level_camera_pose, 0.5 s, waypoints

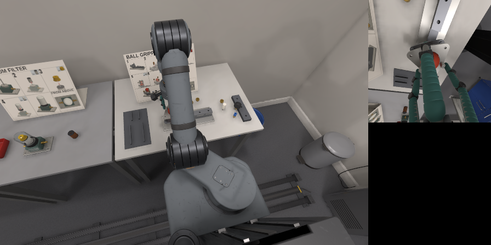R -61 717 519, 0 100 0, 96 0 -29, 87. Camera 842, 0 85 52, 100 0 0
R485679380500600500596500471087

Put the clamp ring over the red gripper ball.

R485681380500600500596500471079
